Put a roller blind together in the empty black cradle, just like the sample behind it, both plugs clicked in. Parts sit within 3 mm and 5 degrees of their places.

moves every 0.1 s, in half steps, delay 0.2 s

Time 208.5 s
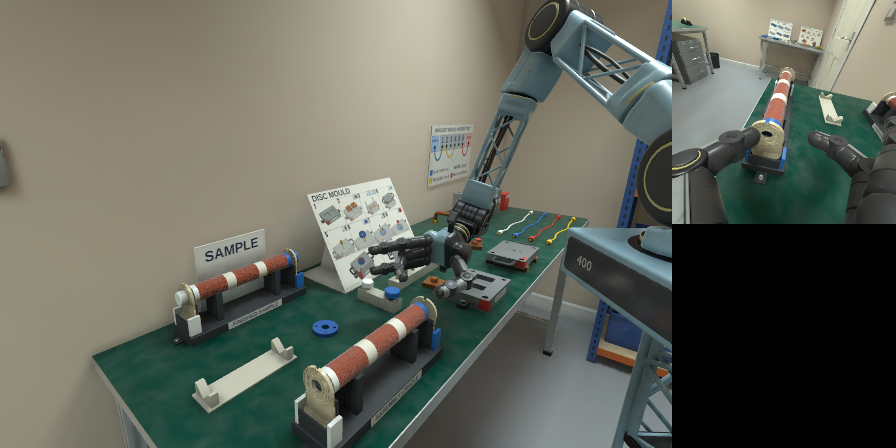C517 R543584428442538428419484557061t500457667i530625657m500541669r470625657e623447470

R483500510538492491500r500502498
R484510514536490492500r500503497
R486520517536490492500r500503497
R489530518536490492500r500503497
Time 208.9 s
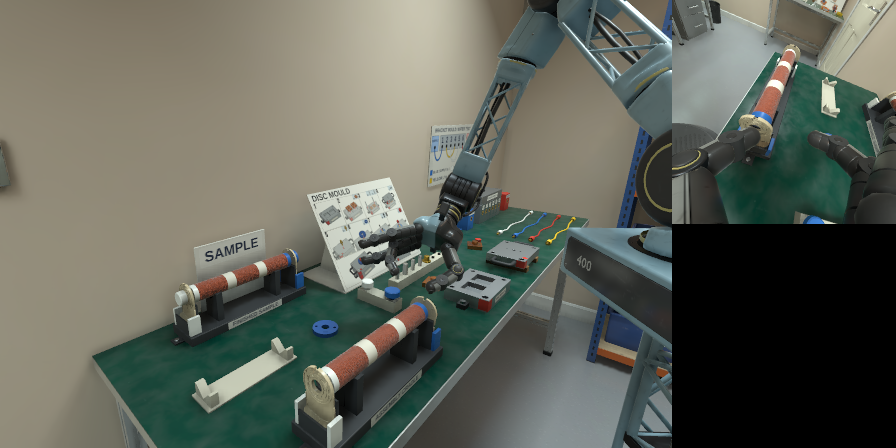C517 R538584430450562440414474544061t500457667i530625657m500541669r470621660e615434459

R491534519536490492500r500503497
R492536521538490491500r500503497
R493534523538488491500
R494530525538488491500r500503497
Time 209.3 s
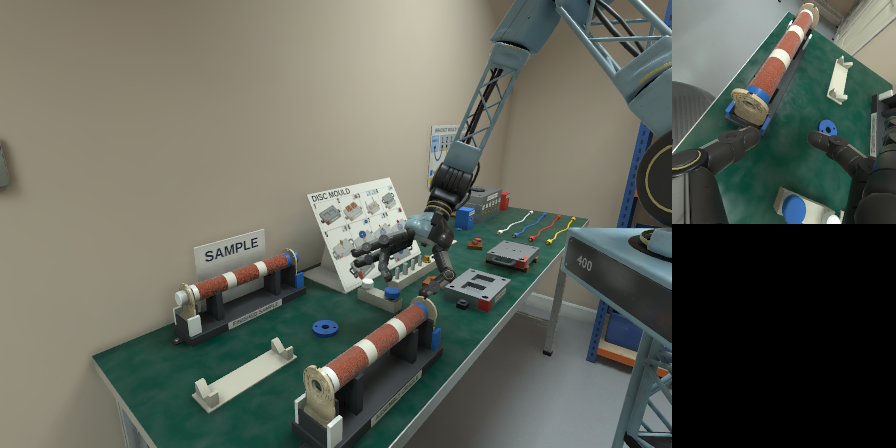C517 R536592435458579455410469530061t500457667i530625657m500541669r470619662e609430455

R495526527535488490500r500503497
R495522527535488490500r500503497
R496520526537488490500r500504496
R498516529537488490500
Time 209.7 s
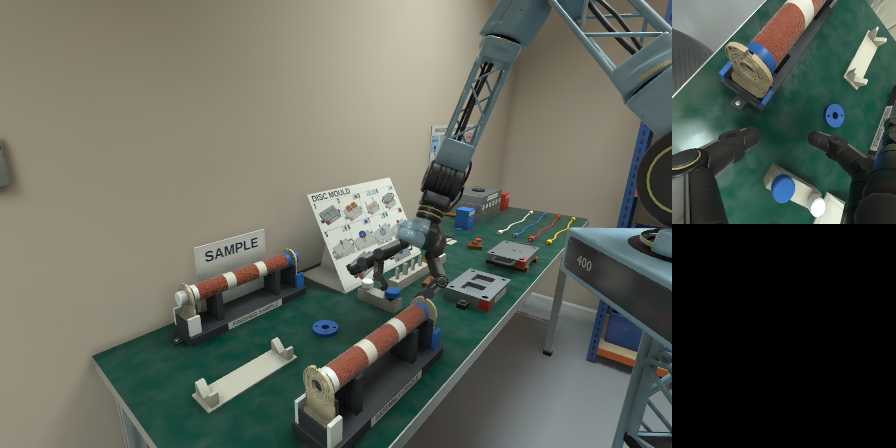C517 R535598441466590473406468512061t500457667i530625657m500541669r470616664e600428450

R498512529537486490500r500506495
R498506529537486490500
R498502529537488490500
R500498529536488488500r500505496
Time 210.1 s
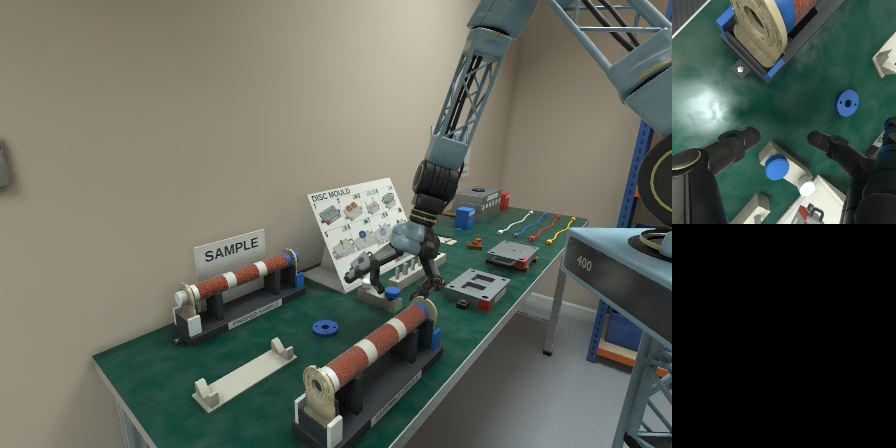C517 R535601449474596496404474495061t500457667i530625657m500541669r470617664e590425443

R500496529536486488500r500505496e432486439
R500490529536488488500r500505496e440488442
R503488530534488489500r500504496e439490440
R501484526534488489500e441492439
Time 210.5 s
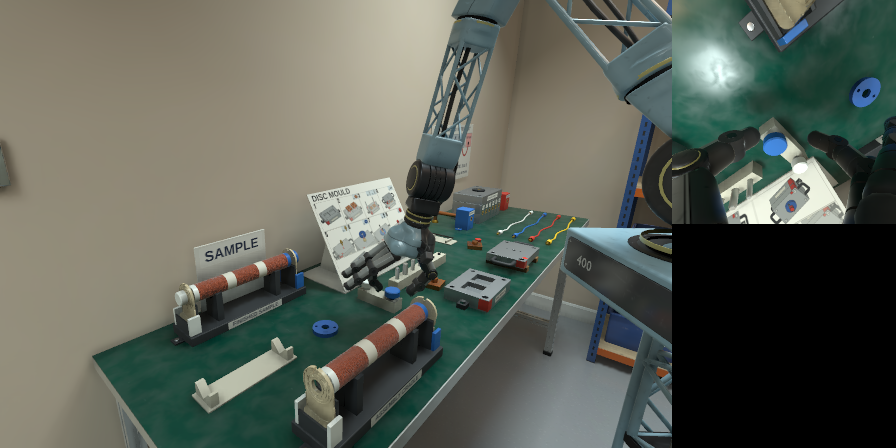C517 R535600455480597516403483481061t500457667i530625657m500541669r470621660e577422431

R501484522532490488500e447496443
R501484517524494491500e458498456
R501488513517496494500e470498468
R501494506511498495500e480500481
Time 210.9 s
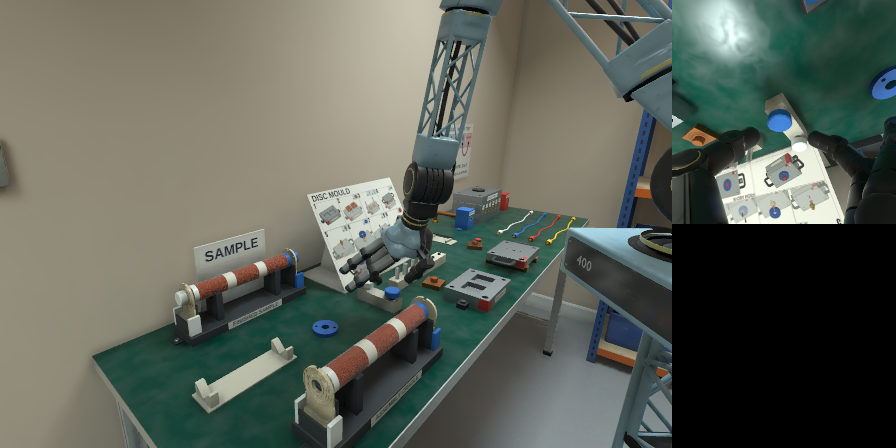C517 R535597461485592536404496471061t500457667i530625657m500541669r470624657e568420421

hold
hold
hold
R501514502t500504495m500496495
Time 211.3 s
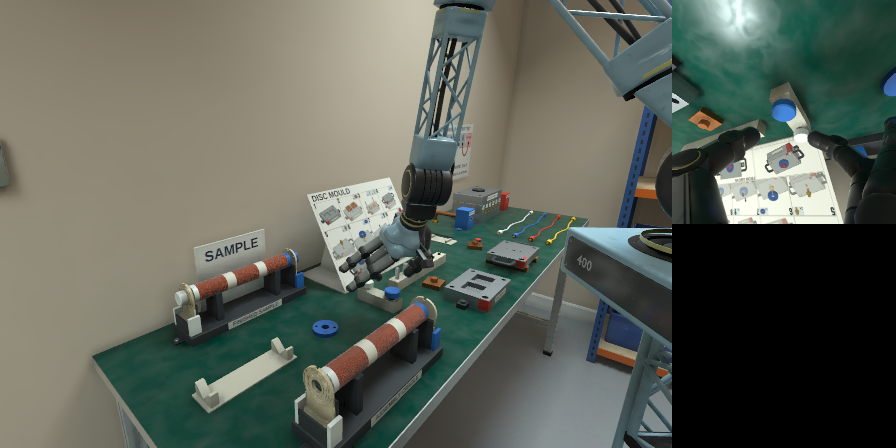C517 R535596462486590542405500469061t500457667i530625657m500541669r470624657e565421419

R500528504t500503498i500499501m500496499r500499501
R500544509500498500500t500504499i500494505m500493499r500495505
R501552506t500501498i500500501m500499497r500501500
R499542503t500500501m500500499r500501499
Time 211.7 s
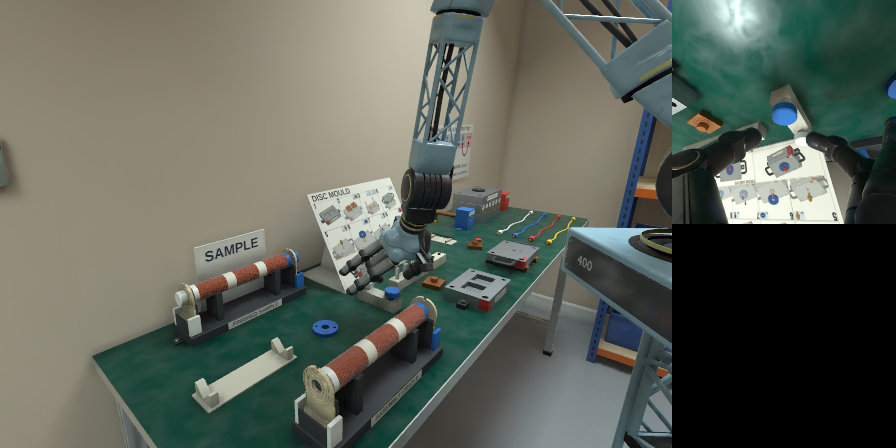C517 R535601463487590542405500469053t500460664i530623658m500537667r470623658e563425424

R500524500t500501501i500499501m500497498r500499500
R499510498t500500498i500502499m500501499r500502498
R502504499500500500500t500500499i500501500m500499499r500503497
R500500500t500499498i500502498m500502499r500505495
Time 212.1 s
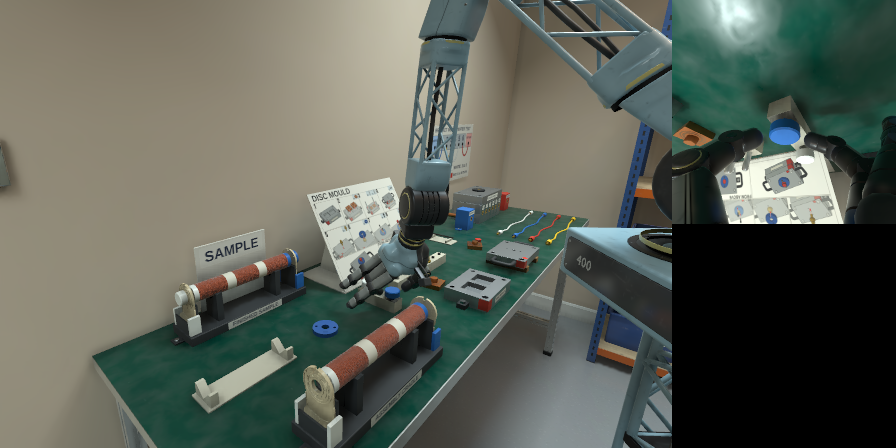C517 R535607463486590542405500469050t500462664i530623659m500534665r470620661e560431429

Rr500505496
Rt500501497m500500497
Rt500504496m500496496
Rt500504497m500496497r500503497
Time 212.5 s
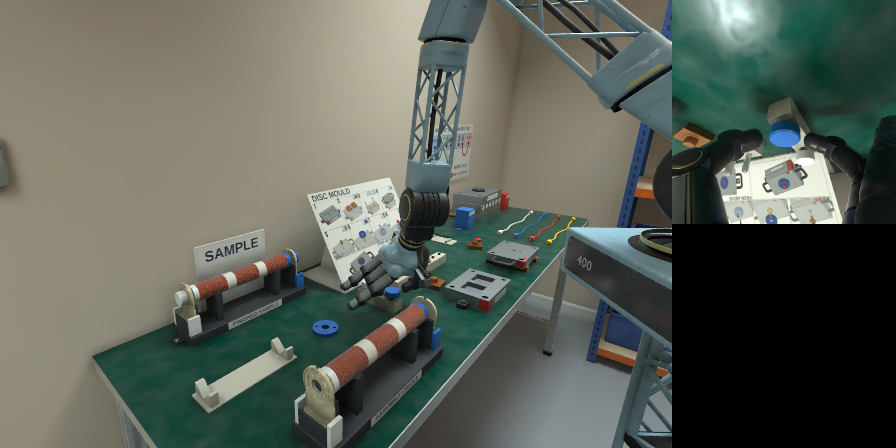C517 R535608463486590542405500469050t500462661i530621660m500536663r470622660e560431429

Rt500503498m500496499
Rt500502500m500495500
Rt500502500m500495500
Rm500495500
